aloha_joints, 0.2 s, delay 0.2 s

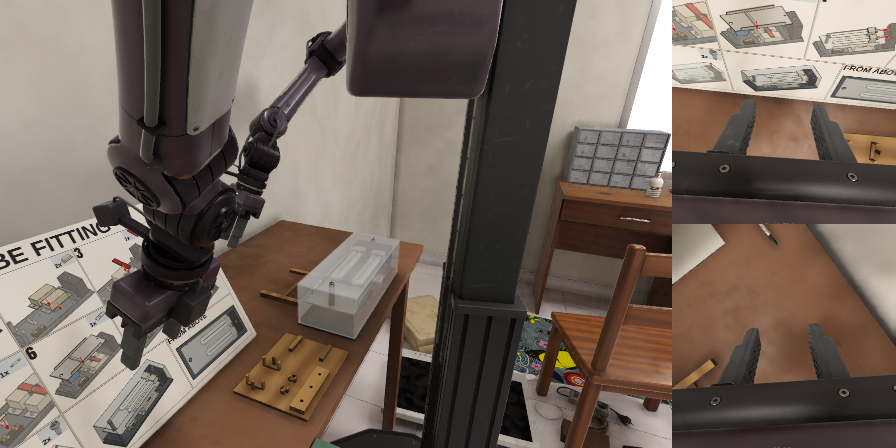R joints 63 53 -112 106 -22 -27 -98, 424 -143 108, 34 28 -90, 66 -75 2, 44. L joints 69 86 -124 126 -13 -32 -93, 339 288 155, 41 -11 -91, -26 -96 0, 50. Torso joints 917. Base. Camera 73 636 454, 12 -93 -35, -99 -13 2
[1.211, 1.496, -2.161, 2.201, -0.222, -0.558, -1.629, 0.46, 1.106, 0.923, -1.948, 1.858, -0.388, -0.476, -1.708, 0.40, 0.917, 0.000, 0.000, 0.000]

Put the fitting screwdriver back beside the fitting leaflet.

[1.210, 1.493, -2.161, 2.198, -0.221, -0.559, -1.628, 0.46, 1.101, 1.224, -1.989, 2.075, -0.333, -0.567, -1.621, 0.40, 0.918, 0.000, 0.000, 0.000]
